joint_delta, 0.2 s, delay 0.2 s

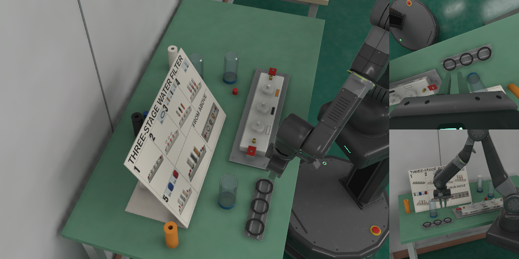R joints -22 34 100 -7 45 82, 497 86 150, 5 -8 -100, 82 58 0, 16. Torso joints 509. Base. Camera 988 610 1248, -25 -56 -79, -91 41 -1

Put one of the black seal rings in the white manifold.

R480611593172322814500
